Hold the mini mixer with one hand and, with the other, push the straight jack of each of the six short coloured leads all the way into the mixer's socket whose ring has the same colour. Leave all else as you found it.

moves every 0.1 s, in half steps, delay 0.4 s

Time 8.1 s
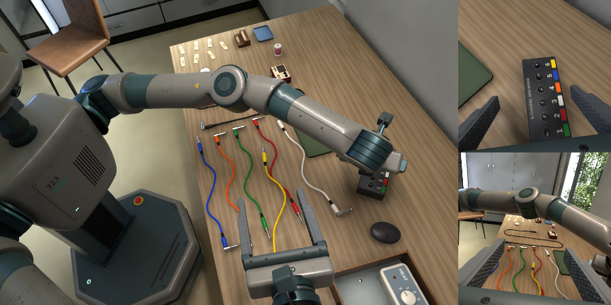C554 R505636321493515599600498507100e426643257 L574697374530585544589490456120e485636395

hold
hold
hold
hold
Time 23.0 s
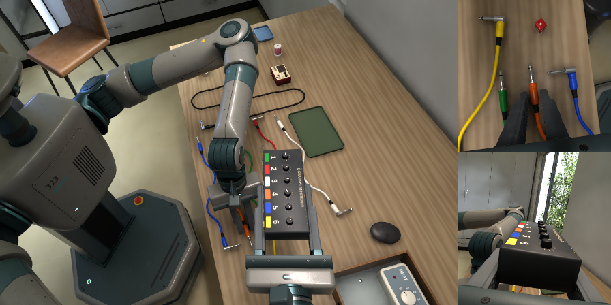C554 R509630322505500600600498495070e422649250 L485709336507597475404500473017e488632436

hold
L494466511
L491430525
L491394535500498498500
L487380540500492500500e476440538
L487374542500480500500e469428532
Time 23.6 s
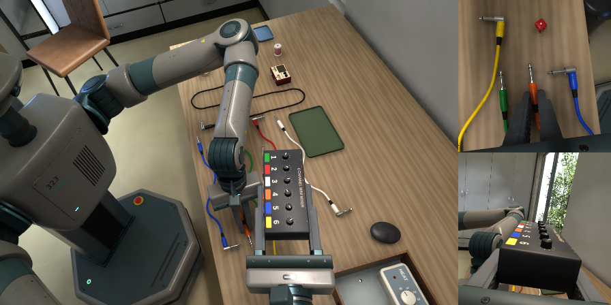C554 R509630322505500600600498495070e422650250 L485707337507597475404500473012e488631437

L489370543502468500500e465424531
L489370543502462500500e462424525
L489370543502458500500
L489372543500458500500
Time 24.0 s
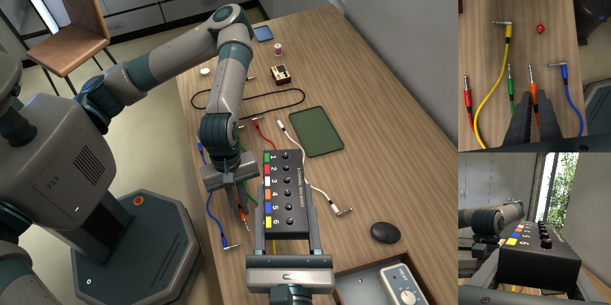C554 R509630322505500600600498495070e422649250 L483689343508596475405500469012e483621444

L488374545500456500500
L489372541502456500500e455430511
L489368532502456500500e451426500
L488366520502458500500e450424485
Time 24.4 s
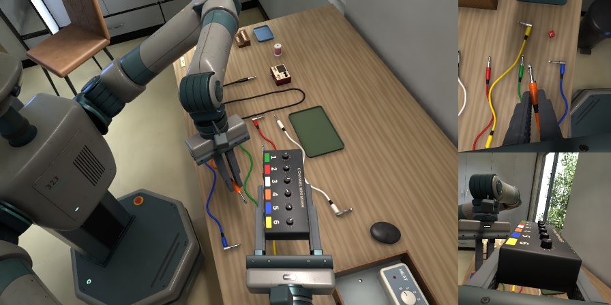C554 R509630322505500600600498495070e422649250 L482666350514597478415500447012e476608450

L487368505500458498500e451426469
L488374479500456498500e453426441
L490386451500456498500e455428413
L493412417502456500500e460436381
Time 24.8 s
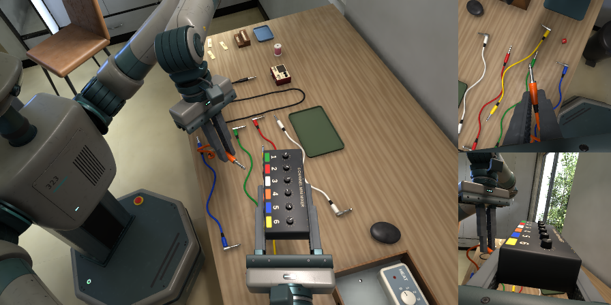C554 R509630322505500600600498495070e422650250 L480644356519597483433500426012e467595451

L496440393500458500500e464450361
L500468377500456498500e467466350
L502484374498458498500e469480346
L506498377498458498500e471494349
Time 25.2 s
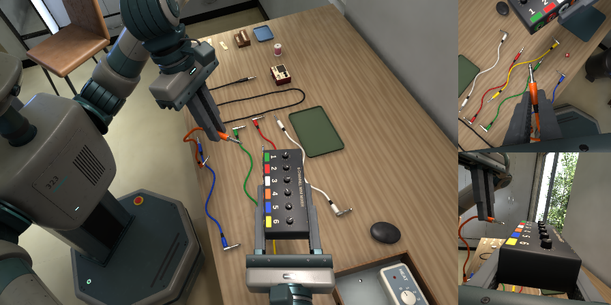C554 R509630322505500600600498495070e422650250 L479623349523597489455500411012e459582438

L508510385498462498500e475506358
L517532412498470498500e488518391
L520544443498478498500
L518538475
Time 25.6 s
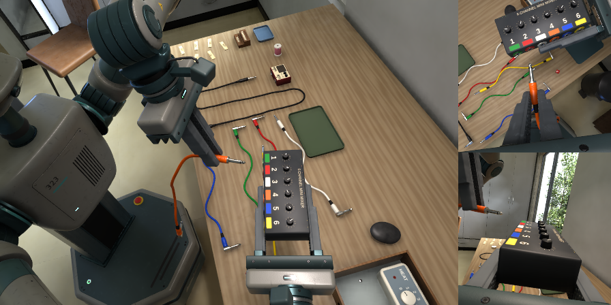C554 R509630321505500600600498495070e422650250 L479619328524597496480501402012e453577412

hold
hold
hold
hold
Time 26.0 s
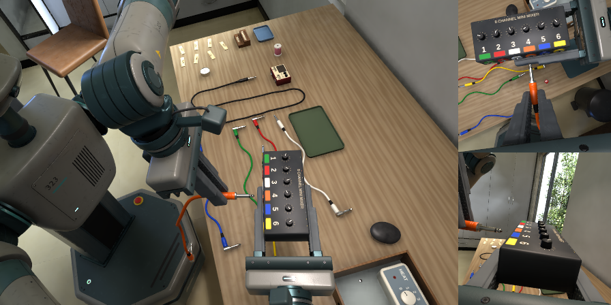C554 R509630321505500600600498495070e422650250 L483626315526597500495501400012e451579397

hold
hold
hold
hold
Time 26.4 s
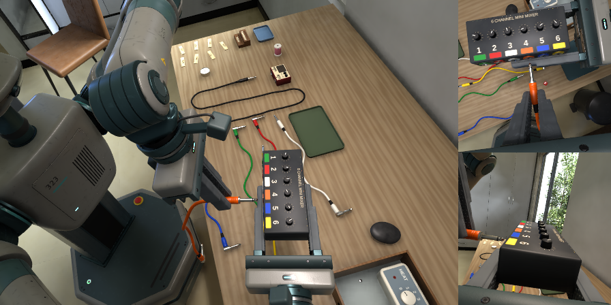C554 R509630321505500600600498495070e422649250 L483626315526597499495501400012e452580397

hold
hold
hold
hold
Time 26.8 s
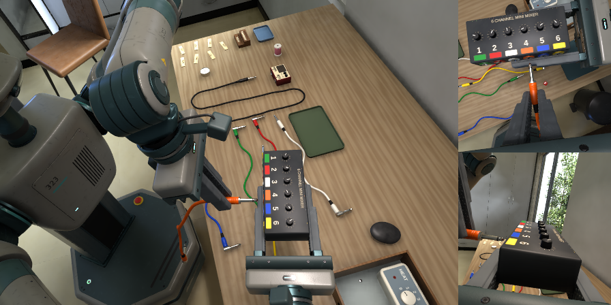C554 R509630321505500600600498495070e422649250 L483626315526597499495501400012e452580397

hold
hold
hold
hold
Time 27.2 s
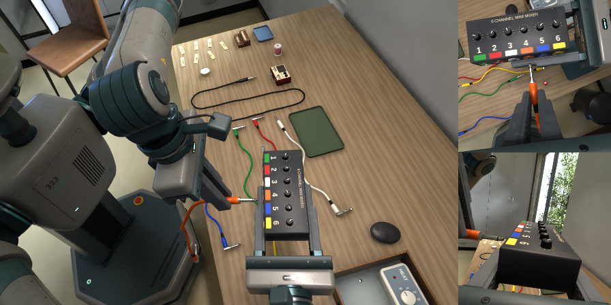C554 R509630321505500600600498495070e422649250 L483626315526597499495501400012e452580397

hold
hold
hold
hold
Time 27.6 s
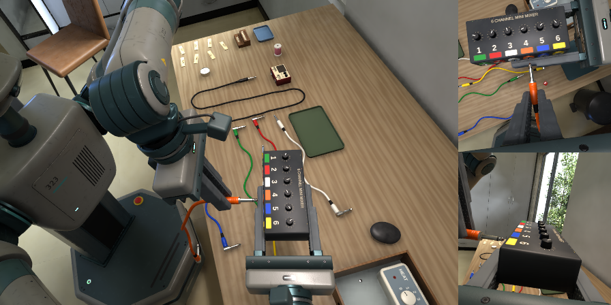C554 R509630321505500600600498495070e422649250 L483626315526597499495501400012e452580397

hold
hold
hold
hold
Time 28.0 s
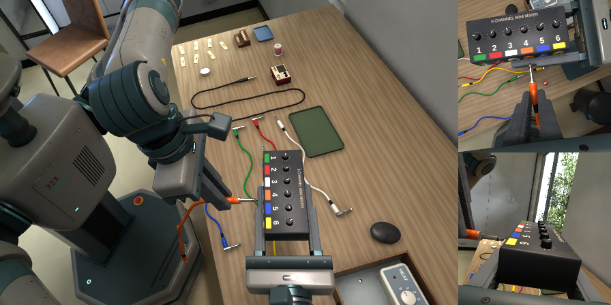C554 R509630321505500600600498495070e422650250 L483626315526597499495501400012e452580397

hold
hold
hold
hold
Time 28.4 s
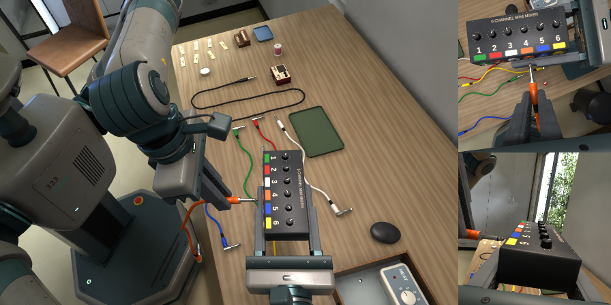C554 R509630321505500600600498495070e422649250 L483626315526597499495501400012e452580397

hold
hold
hold
hold
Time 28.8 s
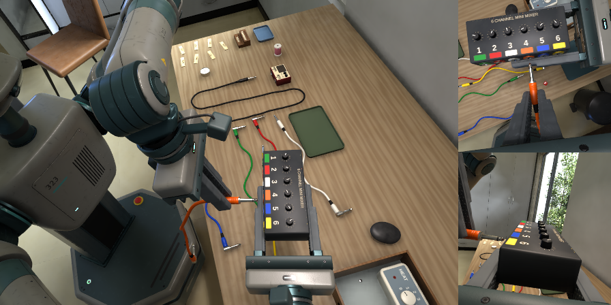C554 R509630321505500600600498495070e422649250 L483626315526597499495501400012e452580397

hold
hold
hold
hold
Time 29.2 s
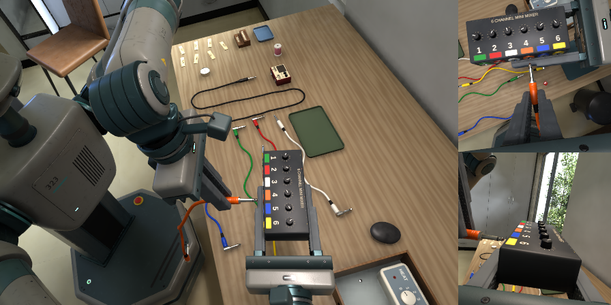C554 R509630321505500600600498495070e422649250 L483626315526597499495501400012e452580397

hold
hold
hold
hold
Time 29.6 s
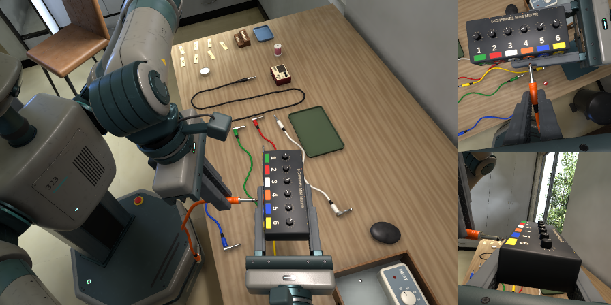C554 R509630321505500600600498495070e422649250 L483626315526597499495501400012e452580397

hold
hold
L503498503
L508498502500498502500
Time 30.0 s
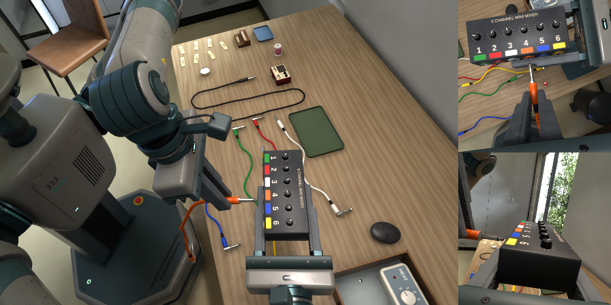C554 R509630321505500600600498495070e422649250 L483626315526597499495501400012e452580397

L512498503
L514500501
L516498501
L518498502
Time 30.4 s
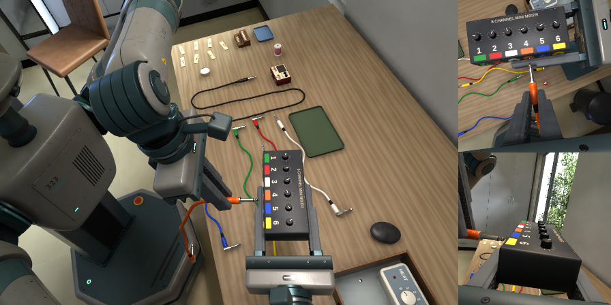C554 R509630321505500600600498495070e422649250 L483626315526597499495501400012e452580397

hold
hold
hold
hold
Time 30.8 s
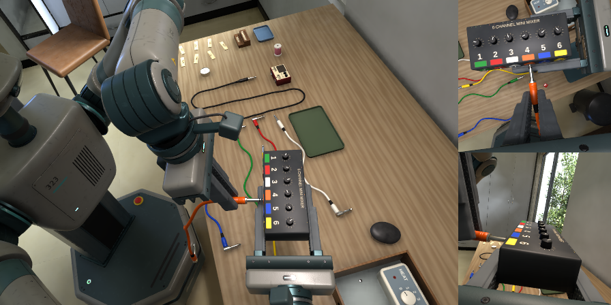C554 R509630321505500600600498495070e422649250 L486626314525597500496501400012e453581396

hold
L500498502
L505498503
L512498503
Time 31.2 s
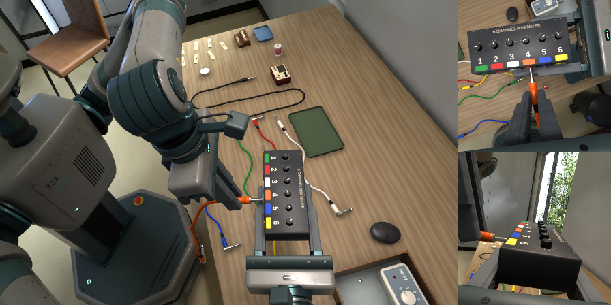C554 R509630321505500600600498495070e422649250 L487626314525597500496501400012e453581396

L518498502
L522500503500500498500
L524500503
L522500503
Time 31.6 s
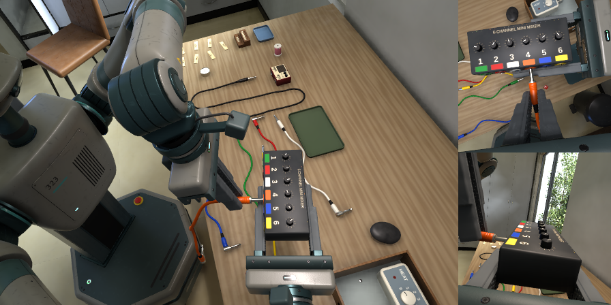C554 R509630321505500600600499495070e422649250 L488626314525597500496501400012e454582396

L526498503
R489494504501498496500 L528498504499500496500
L530498504
L526498503
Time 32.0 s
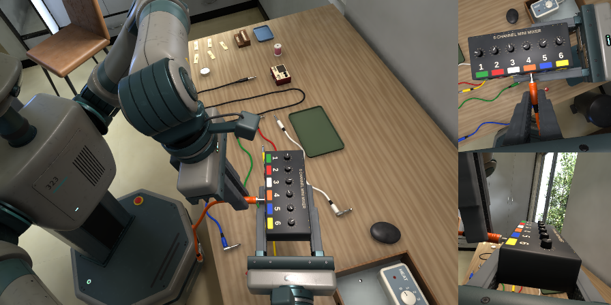C554 R510631321506500600600499494070e423649251 L491626314524597500495501400012e454583394

hold
hold
hold
hold
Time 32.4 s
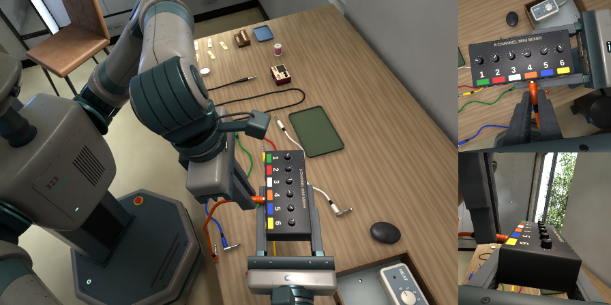C554 R510630321506499600600500494070e423650251 L494626314524597500494501400012e455584394

hold
hold
hold
hold
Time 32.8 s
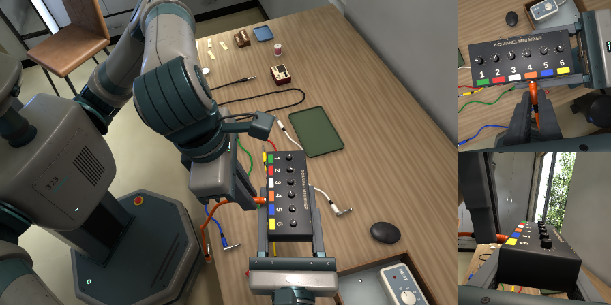C554 R510630321506499600600500494070e423650251 L494626314524597500494501400012e455584393

hold
L505498505499498496500
L497498505
L489498506
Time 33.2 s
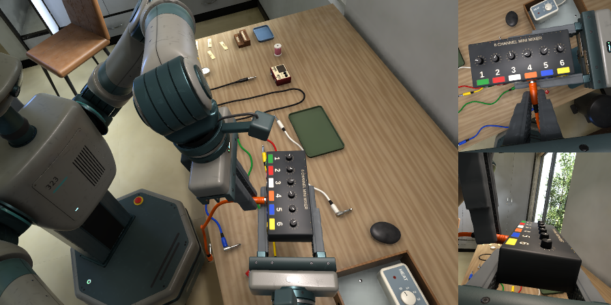C554 R510630321506499600600500494070e423650251 L494626314524597500494501400012e455584393

L485498503500498498510
R493496503 L487498503500498500507
L489494502e493498492
L487466503e484490488
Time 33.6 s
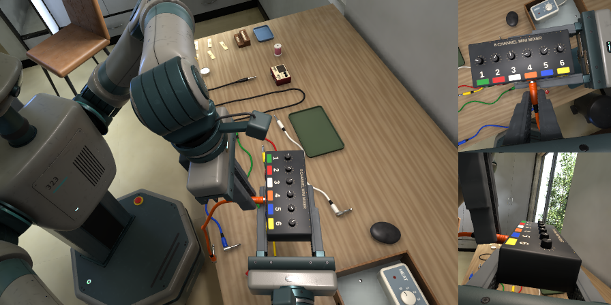C554 R509630321505499600600499495070e423650250 L493626314525597500495501400012e455584394

L478438510500502502500e474482486
L456434532501512506500
L442458559501522513503
L441508584503530517500
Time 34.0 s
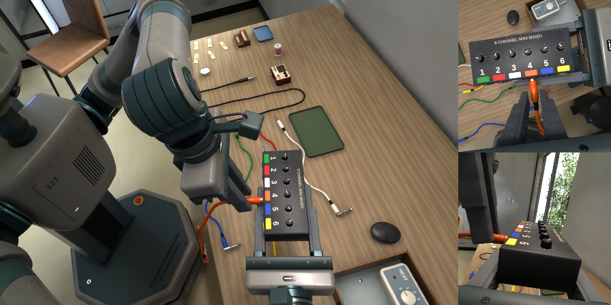C554 R509630321505499600600498495070e422650250 L491625314525597500496501400019e453583394

L449548595502534521500
L452576598503536523500e560532613
L455586597505536524500e557540604
L455590595508538522500
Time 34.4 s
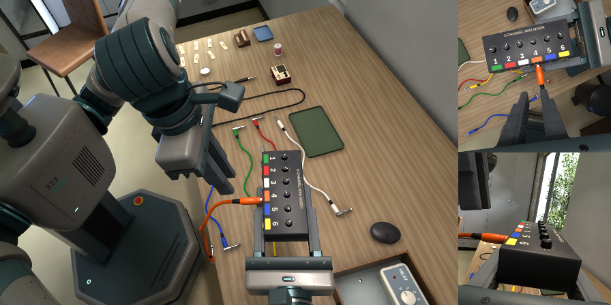C554 R509630321505499600600498495070e422650250 L482619324518598498483501402022e453579402

L455590597510538522500
L455590597512538521500
L457590597512536521500
L457590597512536521500e539558566
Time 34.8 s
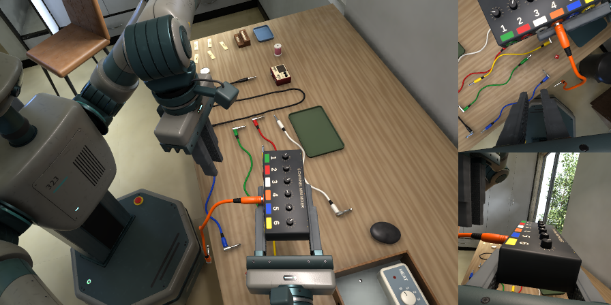C554 R509630321505499600600498495070e423650250 L475632339507600498464500407022e462584422

L457588597514536521500
L457588597514538519500
L457588597517538518500
L459586598517538516500
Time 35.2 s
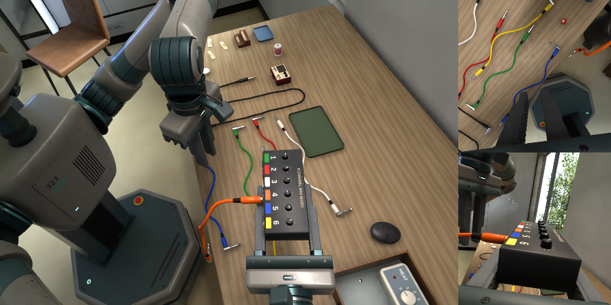C554 R509630321505499600600498495070e422650250 L468647355495600504444501417022e470594436

L458586599517536516500
L460586600517536514500e520556541
L461586598518536512500e517552536
L463584596520536512500e516550530
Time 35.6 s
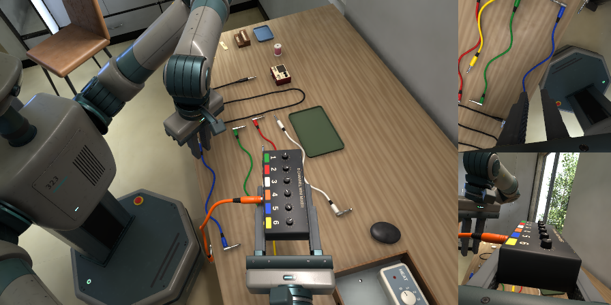C554 R509630322505499600600498495070e423650250 L461663372487598515426500432022e475604447

L463584596520536510500
L466586591520536510500
L470586582519534508500
L477582560515528507500
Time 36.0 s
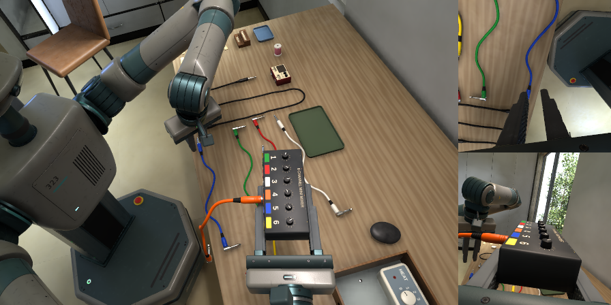C554 R509630322505499600600498495070e423650250 L454679389484595528413500450022e478613454

L485574540511520504500
L492550519508512502500
hold
hold
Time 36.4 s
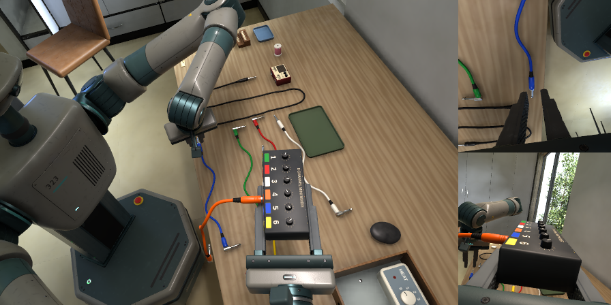C554 R509630322505499600600498495070e423650250 L449694404486590542405500469022e481623457

hold
hold
hold
hold
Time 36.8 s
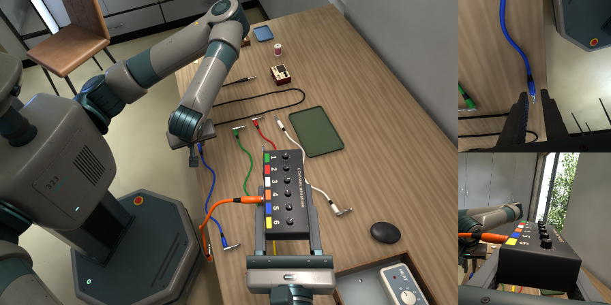C554 R509630322505499600600498495070e423650250 L449701406488588546403500474022e483627455

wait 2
L502510502
L505522505500502500500
L505530505
L502530502
L500526502
L498522500
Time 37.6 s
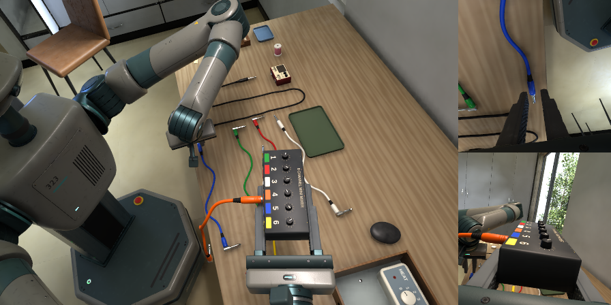C554 R509630322505499600600498495070e423650250 L449702407488588546403500474022e483628455

L498514500
L498506500
hold
L498500502498502500479
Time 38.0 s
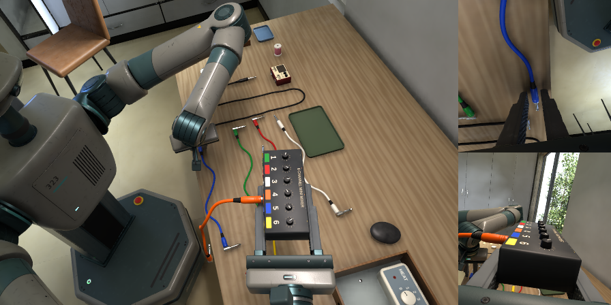C554 R509630322505499600600498495070e423650250 L450708407488588546403500475022e484632455

Le498496500
hold
hold
hold
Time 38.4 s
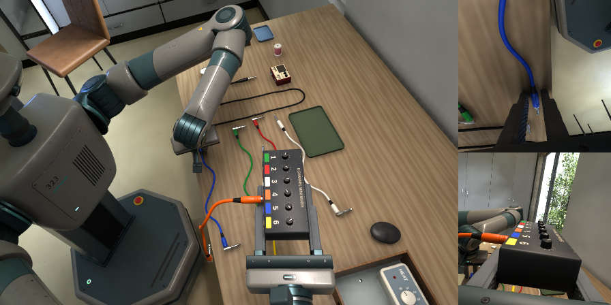C554 R509630322505499600600498495070e423650250 L450709407488588546403500475022e484633455

hold
L501464488
L503428476
L508390465500504500500e479418473
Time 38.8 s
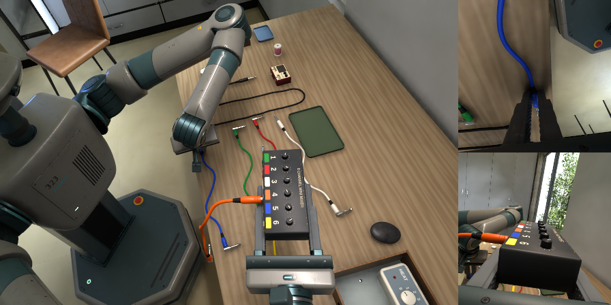C554 R509630322505499600600498495070e423650250 L450709407489588545403500476012e484631455

L508378461502510500500e468392467
L511376459502522500500e457376460
L512380462500534500500e448376458
L512384462500544500500e437374462
L512386464500546498500e432384465
